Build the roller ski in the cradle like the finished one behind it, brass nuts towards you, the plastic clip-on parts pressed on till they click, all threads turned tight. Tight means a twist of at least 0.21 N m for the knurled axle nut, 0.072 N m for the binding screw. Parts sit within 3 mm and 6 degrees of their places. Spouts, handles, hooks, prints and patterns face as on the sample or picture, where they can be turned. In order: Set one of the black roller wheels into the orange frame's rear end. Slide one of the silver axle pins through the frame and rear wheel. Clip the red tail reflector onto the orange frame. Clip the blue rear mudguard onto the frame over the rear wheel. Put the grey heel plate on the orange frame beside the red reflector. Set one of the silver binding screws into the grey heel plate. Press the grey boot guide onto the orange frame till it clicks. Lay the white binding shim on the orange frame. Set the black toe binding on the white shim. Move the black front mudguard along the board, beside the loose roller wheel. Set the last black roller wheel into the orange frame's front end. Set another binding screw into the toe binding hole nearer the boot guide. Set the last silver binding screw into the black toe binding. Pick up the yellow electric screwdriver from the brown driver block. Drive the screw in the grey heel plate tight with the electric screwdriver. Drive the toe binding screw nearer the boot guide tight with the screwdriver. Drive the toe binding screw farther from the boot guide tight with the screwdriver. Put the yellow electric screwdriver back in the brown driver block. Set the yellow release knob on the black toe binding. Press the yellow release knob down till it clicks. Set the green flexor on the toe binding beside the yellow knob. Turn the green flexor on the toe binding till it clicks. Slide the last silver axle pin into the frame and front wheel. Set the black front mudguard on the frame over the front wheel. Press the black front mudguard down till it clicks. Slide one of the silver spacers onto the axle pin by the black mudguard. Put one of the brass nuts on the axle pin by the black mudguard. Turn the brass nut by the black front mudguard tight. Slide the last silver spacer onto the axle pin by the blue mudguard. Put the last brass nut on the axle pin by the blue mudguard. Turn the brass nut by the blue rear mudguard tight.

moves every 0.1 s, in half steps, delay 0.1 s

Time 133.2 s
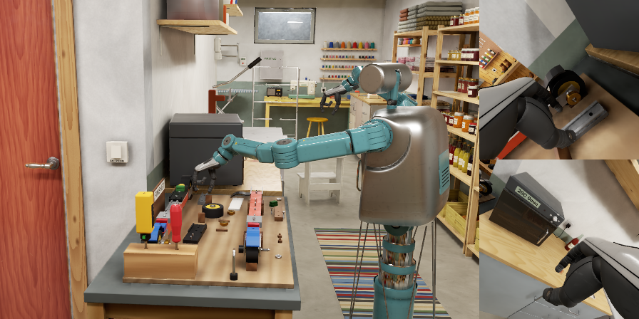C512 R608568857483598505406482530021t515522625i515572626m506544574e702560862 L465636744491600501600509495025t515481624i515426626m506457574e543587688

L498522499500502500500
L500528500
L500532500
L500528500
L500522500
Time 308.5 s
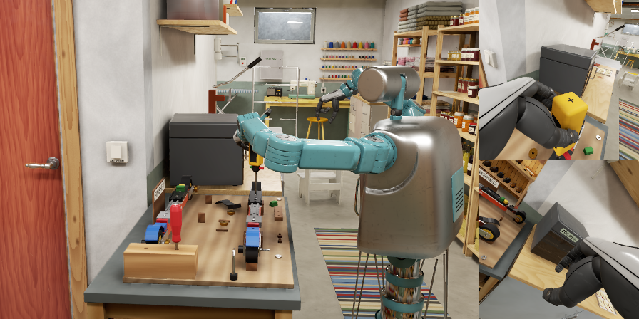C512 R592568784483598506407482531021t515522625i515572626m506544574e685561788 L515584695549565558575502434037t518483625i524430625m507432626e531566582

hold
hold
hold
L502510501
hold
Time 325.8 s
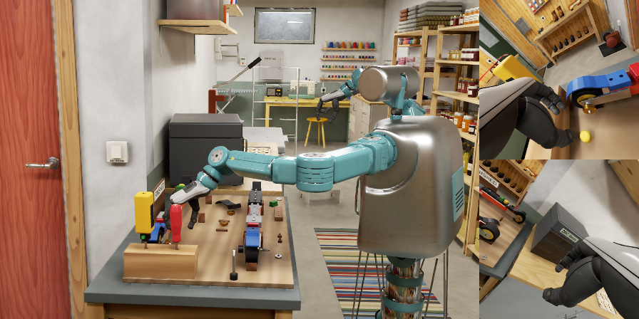C512 R592568784483598506407482531021t515522625i515572626m506544574e685561788 L461624593493600506593504537039t515480624i524426625m507426625e549573558

L497560501490514491500
L500542500
L500522500498502499500e495496503
L500510500
hold
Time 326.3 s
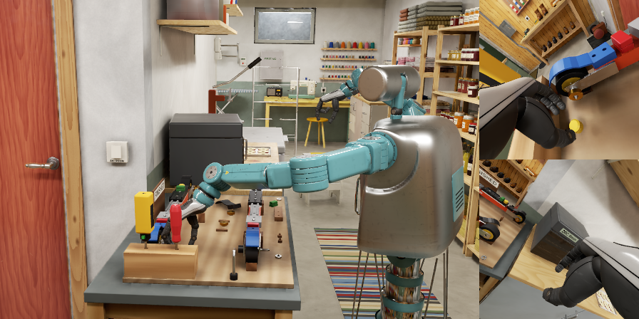C512 R592568784483598506407482531021t515522625i515572626m506544574e685560788 L461635593499600500596501529039t515480624i524426625m507426625e546574561

hold
hold
L500504500
L500510500501500498500
L500520500
L498528499
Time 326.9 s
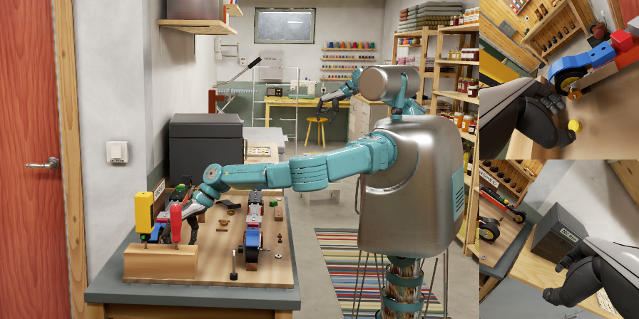C512 R592568784483598506407482531021t515522625i515572626m506544574e685560788 L461636593500600500596500529039t515480624i524426625m507426625e545574562

L500530500
L500528500
L500522500
L500514500
L500506500
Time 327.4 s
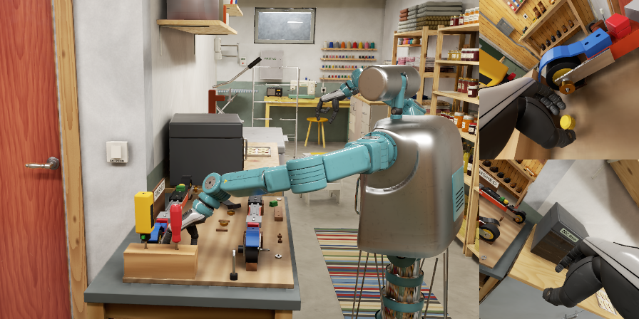C512 R592568784483598506407482531021t515522625i515572626m506544574e685560788 L461643593500600500596500529039t515480624i524426625m507426625e544575563

hold
L500500500
Lt500495500i500505500m500505500
hold
Lt500495500i500505500
Lt500495500i500505500m500505500
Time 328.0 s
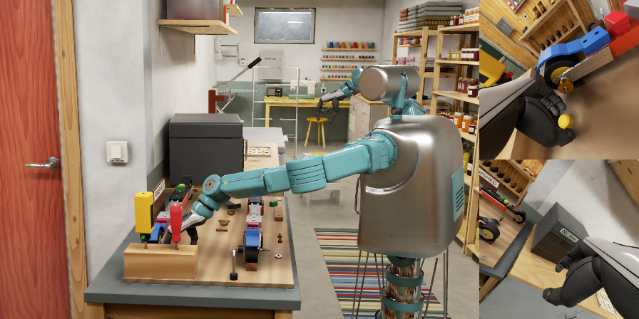C512 R592568784483598506407482531021t515522625i515572626m506544574e685560788 L461644593500600500596500529033t515477624i524430625m507429625e544575563

Lt500496500i500505500m500505500
Lt500496500i500505500m500505500
Lt500496500i500506500m500505500
Lt500495500i500505500m500505500
Lt500501500i500506500m500505500
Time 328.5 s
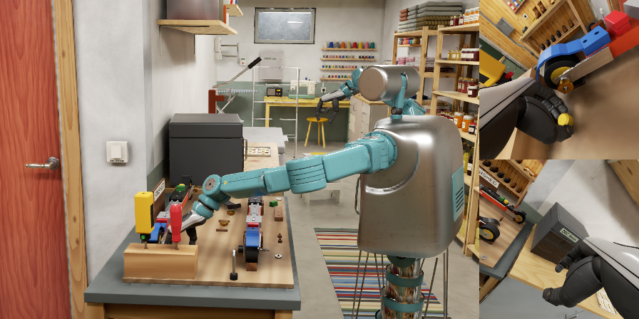C512 R592568784483598506407482531021t515522625i515572626m506544574e685560788 L461644593500600500596500529020t515471625i524437626m507436625e544575563

Lt500497499i500502499m500501499
Lt501492498i499502499m500501499
Lt501487496i499502498m500502498
Lt501488497i499504499
Li499506498m499505498
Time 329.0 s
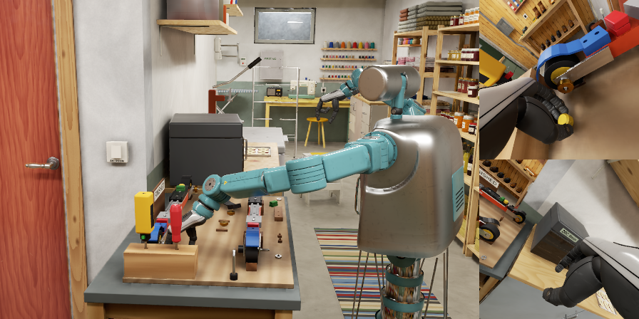C512 R592568784483598506407482531021t515522625i515572626m506544574e685560788 L461644593500600500596500529017t515470624i524438626m507437625e544575563

Li499507498m499506498
hold
hold
L500492500
L500480500
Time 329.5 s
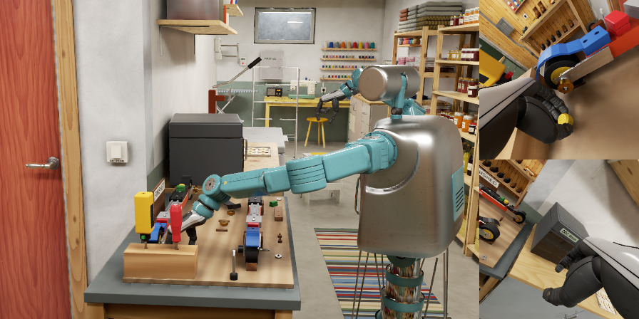C512 R592568784483598506407482531021t515522625i515572626m506544574e685560788 L461644593500600500596500529016t515470624i524439625m506438625e544575563

L499458502
L502444507500502500500
L513440525500506500500
L525450546500510500500
L536464571500514500500
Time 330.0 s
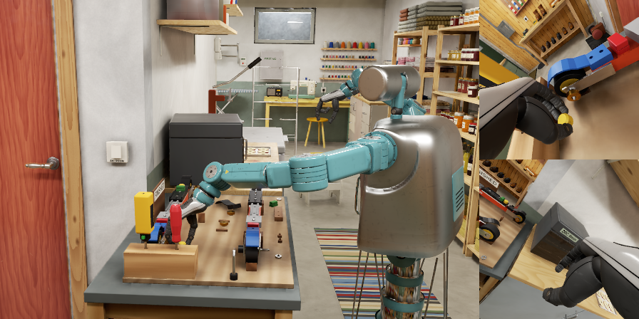C512 R592568784483598506407482531021t515522625i515572626m506544574e685560788 L462633595500600500596500527016t515470624i524439625m506438625e546574561

L543478588500518500500
L547486595501522498500
L549488596501522498500
L550488597500522500500e479492520
L548488598500522500500e474488529
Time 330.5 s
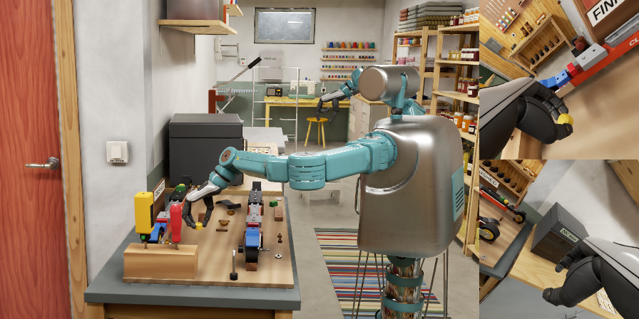C512 R592568784483598506407482531021t515522625i515572626m506544574e685560788 L473627617500600500599500511016t515470624i524439625m506438625e544573563

L548486598501522498500
L549488596501520498500
L547488593500520500500
L545488593500520500500
L543488586501520498500
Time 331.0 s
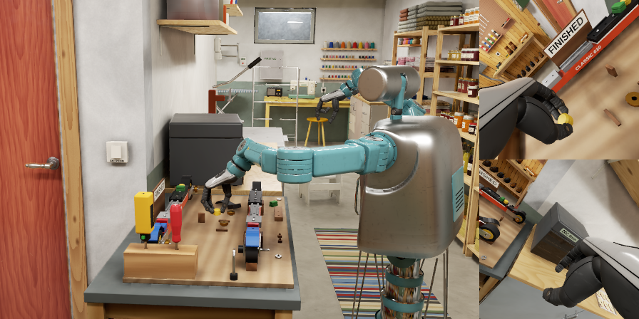C512 R592568784483598506407482531021t515522625i515572626m506544574e685561788 L486624643500600500600500492016t515470624i524439625m506438625e537571572

L541488581503518499500e474484548
L538490576502516501500
L537490573500516500500
L536492571501516498500
L535490573501516498500
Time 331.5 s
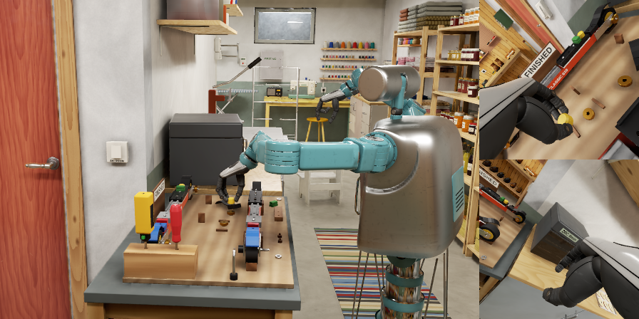C512 R592568784483598506407482531021t515522625i515572626m506544574e685561788 L496621664500600500597500476016t515470624i524439625m506438625e530568585

L535490573500516500500
L537490573502516501500t499490497
L538490571502516501500e487488559
L536490571500516500500e489486560
L535490573500516500500e491486565
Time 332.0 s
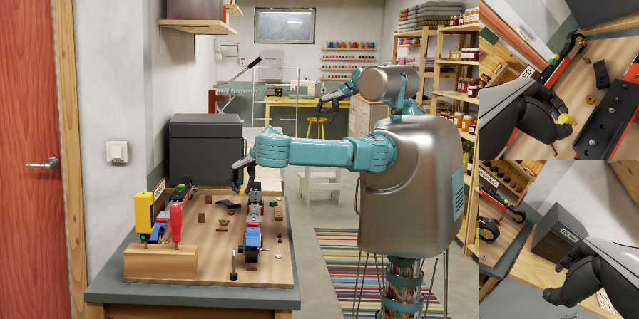C512 R592568784483598506407482531021t515522625i515572626m506544574e685561788 L506618683501600501592500462016t515470624i524439625m506438625e525566600

L537490573500516500500
L536490571502516501500
L534492568502516501500
L528502556500512500500
L520510540500508500500
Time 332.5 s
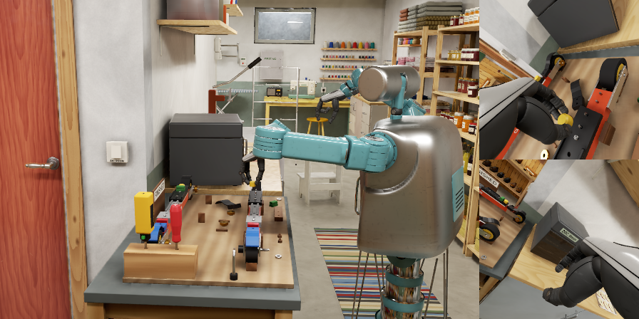C512 R592568784483598506407482531021t515522625i515572626m506544574e685561788 L516616702500600501586500449016t514470624i524439625m506438625e524564616

L510514520t502490497
L504514508
hold
L500504500
hold
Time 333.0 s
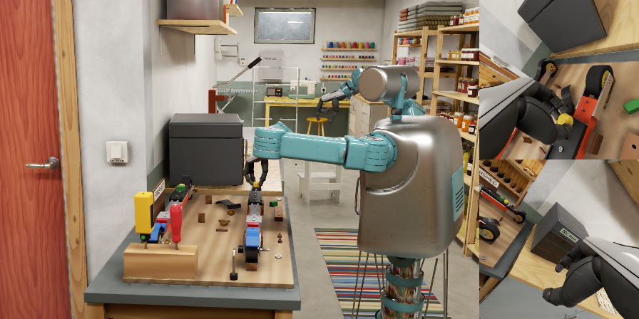C512 R592568784483598506407482531021t515522625i515572626m506544574e685561788 L518619708500600500584500446016t515470624i524439625m506438625e524566622

hold
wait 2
L498502499
L498506499498502499500
L498510499
L500512500
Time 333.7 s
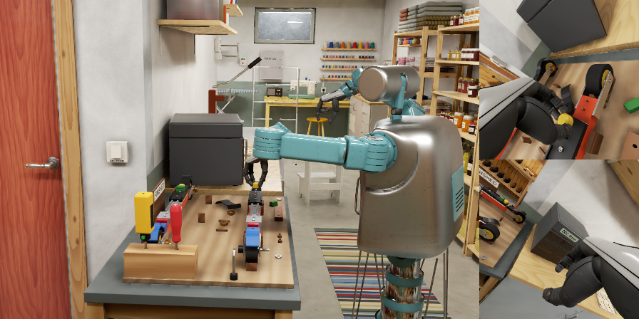C512 R592568784483598506407482531021t515522625i515572626m506544574e685561788 L518620708501600500584499445016t515470624i524439625m506438625e524566622

L500514500
L500512500
L500508500
hold
L500502500
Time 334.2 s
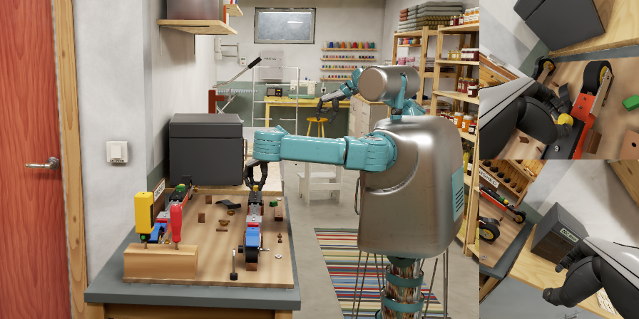C512 R592568784483598506407482531021t515522625i515572626m506544574e685561788 L518622708501600500584499445016t515470624i524439625m506438625e523568622

hold
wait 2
Lt500495499i499503499m500502499
Lt500499500i500501500m500501500
Lt500501500i500499500m500499500
Lt500502500i500498500m500498500
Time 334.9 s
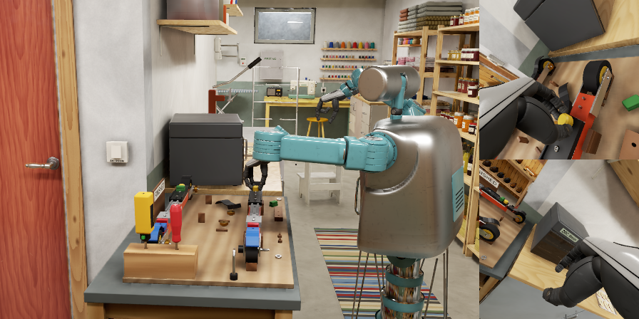C512 R592568784483598506407482531021t515522625i515572626m506544574e685561788 L518623708501600500584499445018t515471624i524438625m506438625e523568622

Lt500502500i500498500m500497500
Lt500503500i500497500m500497500
Lt500505500i500493500m500494500
Lt500504500
hold
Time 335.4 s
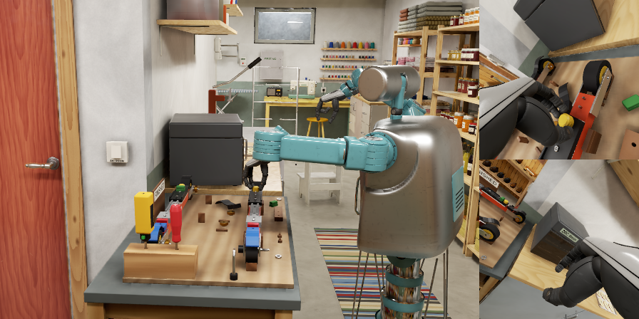C512 R592568784483598506407482531021t515522625i515572626m506544574e685561788 L518622708501600500584499445028t515475624i524433625m506432625e523568622

hold
L501494498
L499482497
L497474497e501480496
L496470499
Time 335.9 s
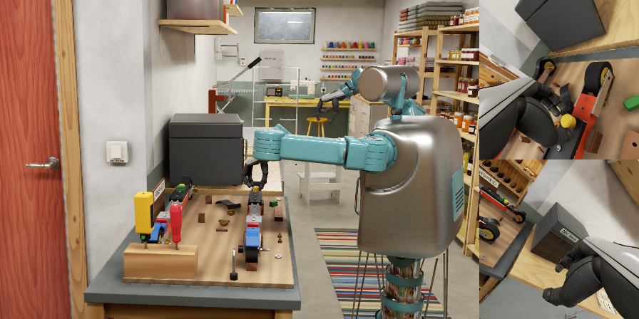C512 R592568784483598506407482531021t515522625i515572626m506544574e685561788 L518620707501600500584499445032t515477624i524430625m506430625e523567621

L498478499
hold
L500498500
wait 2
Lt505498501i500495500m500499500
Lt529485498i501477500m501487503
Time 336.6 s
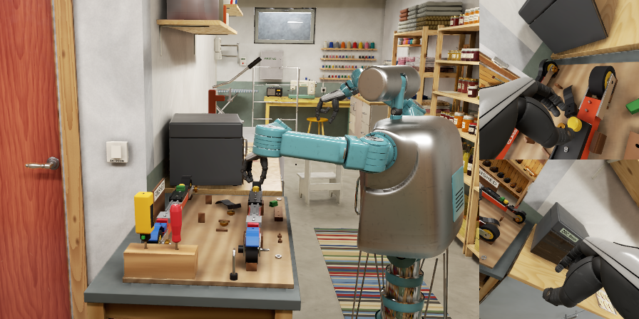C512 R592568784483598506407482531021t515522625i515572626m506544574e685561788 L517616707501600500584499445032t515477624i524430625m506430625e524564621

Lt548465485i502454492m500458502
Lt548446468i502437476m499439493
Lt523438456i501453476m498437479
Lt497449461i500474482
Lt487468475i500492493m499481486
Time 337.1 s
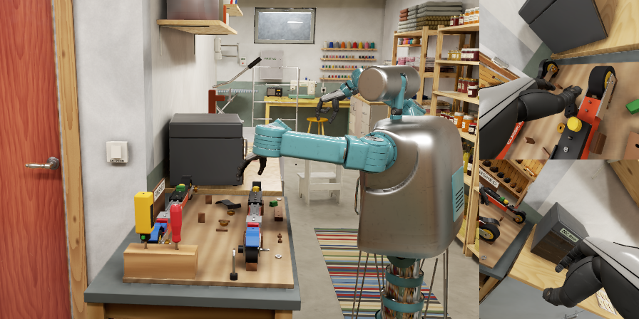C512 R592568784483598506407482531021t515522625i515572626m506544574e685561788 L517616707501600500584499445043t571428598i526368609m506371622e524564621

Lt494489490i499501501m499495496
Lt496505504i494521516m499516510
Lt493521513i490553526m499570514
Lt482535513i493580520m501598482
Lt470544504i497570508m502582457
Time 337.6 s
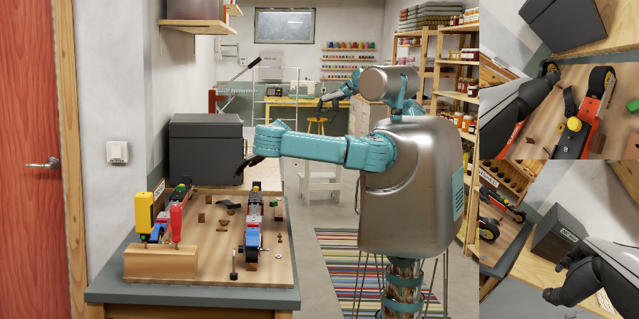C512 R592568784483598506407482531021t515522625i515572626m506544574e685561788 L517616707501600500584499445012t558405581i521380617m504374621e524564621

Lt471539497i500542499m502539457
Lt479526494i500513498
Lt488514497i500503499m501502493
Lt494504497i500503499m501501494
L500502500t497502497i500505498
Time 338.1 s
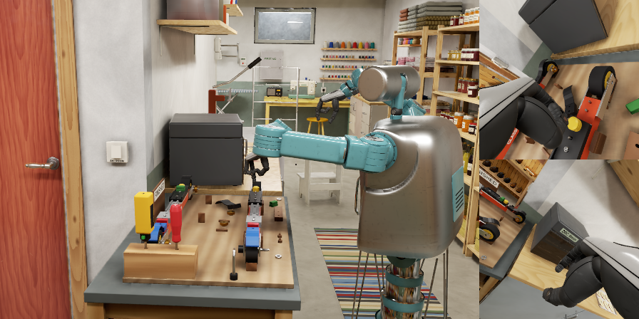C512 R592568784483598506407482531021t515522625i515572626m506544574e685561788 L517616707501600500584499445000t524454583i517447626m506456579e524564621

L500506500501498503500i500504499m500500497
L500514500
L500520500i500502499
L502524501i500501500
L503522499
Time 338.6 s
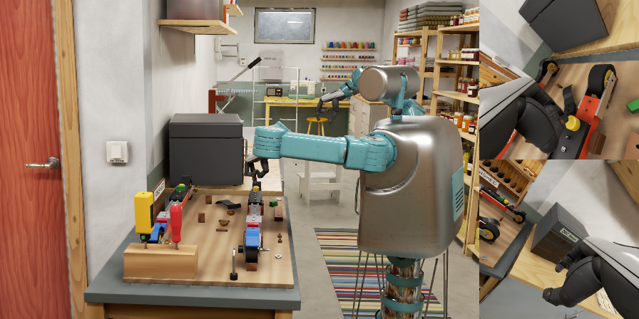C512 R592568784483598506407482531021t515522625i515572626m506544574e685561788 L517619707500600500584501446000t521456580i517452624m506457574e524566621

L503524499
L501530496
L503536497
L506538496
L506538496
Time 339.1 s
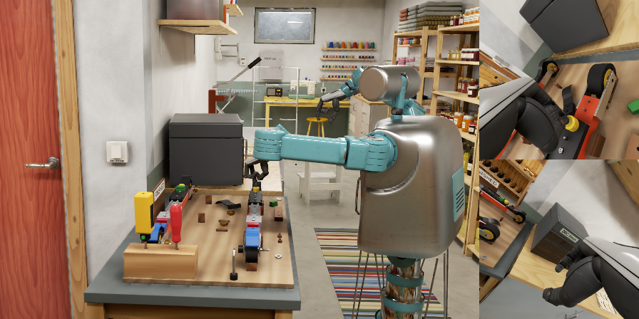C512 R593568784483598506407482531021t515522625i515572626m506544574e685561788 L517620707498600502584503446000t521456580i518456623m506457574e523567621

Li499495502
L506536496i499493502
L508532496
L506522496
L503510497
L501498498i499494502
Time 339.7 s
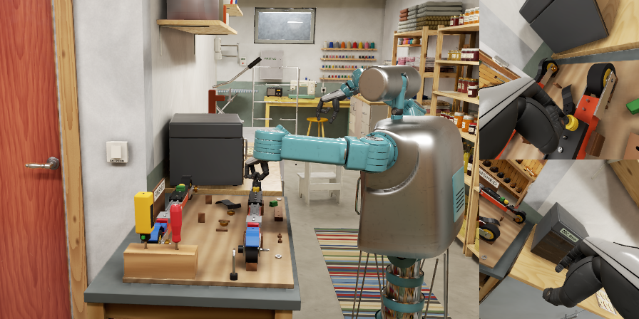C512 R593568784483598506407482531021t515522625i515572626m506544574e685561788 L517621707499600502584502446000t521456580i518455623m506457574e523567621

L500484500i499494502
L500478500i499492502e502480501
L500480500i500498501
L500488500i500501500
hold
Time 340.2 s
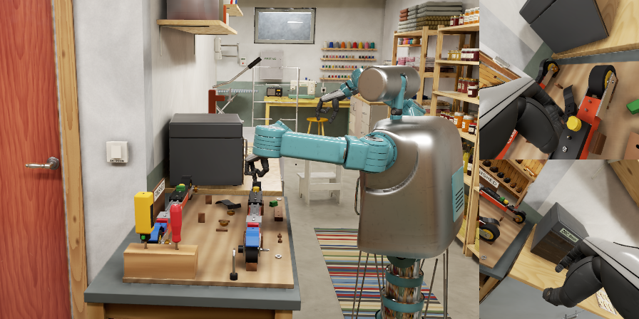C512 R592568784483598506407482531021t515522625i515572626m506544574e685561788 L518617707500600500584501446000t521456580i517451625m506457574e524564621

hold
hold
L500490500
L501482503
L502486501
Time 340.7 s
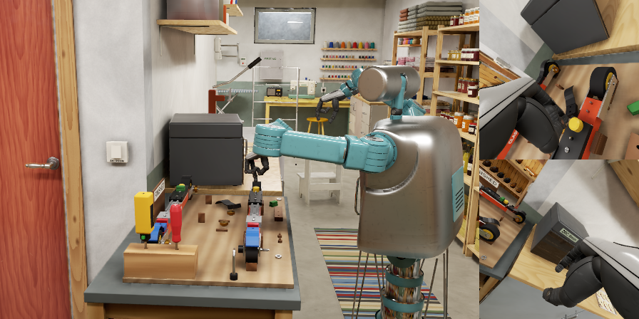C512 R592568784483598506407482531021t515522625i515572626m506544574e685561788 L517615707499600500584501446000t521456580i517453624m506457574e524564621

L500496500498500499500
hold
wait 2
Lt500500502i500496501m500500501
Lt499501515i498482504m499499511
Lt497517537i499463504m498487533
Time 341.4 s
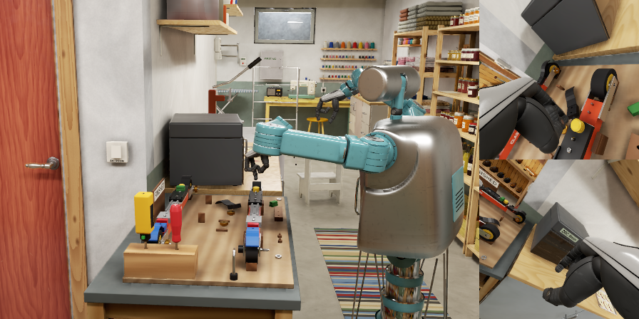C512 R592568784483598506407482531021t515522625i515572626m506544574e685561788 L517614707500600500584500446000t521456580i517453624m506457574e524563621

Lt495545542i503451501m499456547
Lt495552529i504459498m499442539
Lt497542509i504473496m501449519
Lt499521498i505484496m502474503
Lt500508498m502489500
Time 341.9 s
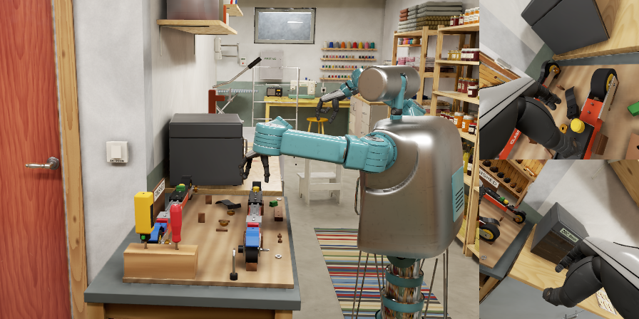C512 R592568784483598506407482531021t515522625i515572626m506544574e685561788 L517614707500600500584500446085t515504625i520403627m505404626e524563621

Lt500504499i503494498m501496500
hold
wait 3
L503502503500504500500t500490502i501502500m500504500
L504504506500512500500t500485502i501508500m500510500
L508508509500522500500t500484501i500509500m500511500
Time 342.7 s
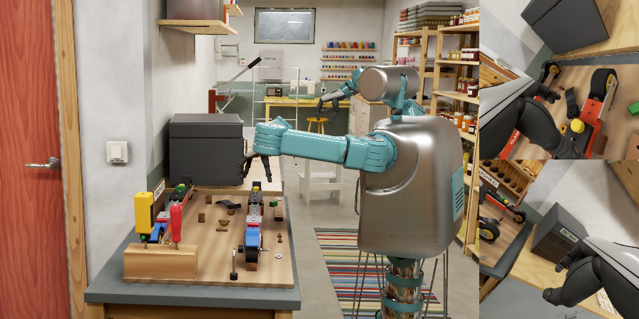C512 R592568784483598506407482531021t515522625i515572626m506544574e685561788 L518614707500600500584500445096t515511623i523399626m506394625e524563621

L510510514500530500500t500488500m500511500
L513512517500536500500t500490500i500507499m500512500
L515512518501538498500t500489500i500509500m500512500
L515512518501538498500t500494500i500510500m500512500
L513512517502538501500t500496500i500509500m500505500
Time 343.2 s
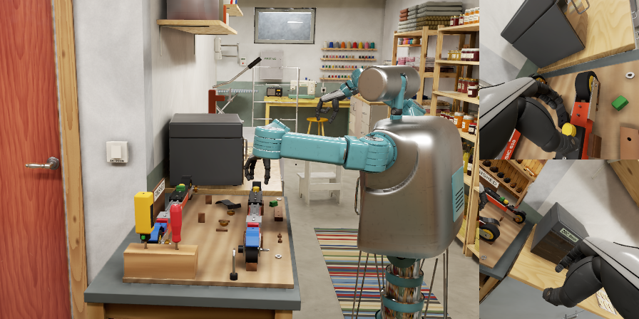C512 R592568784483598506407482531021t515522625i515572626m506544574e685561788 L521617711500600499566500424063t515490625i524412626m506413626e523566620

L513512517502538501500t500498500i500503500m500505500e499506496
L513514517500538500500t500501500i500499500m500501500e500502500
L513512517500538500500t500491499i500504499m500506499
L515514518500540500500t500499500i500502500m500502500
L513512517500540500500t500492499i500505499m500505499
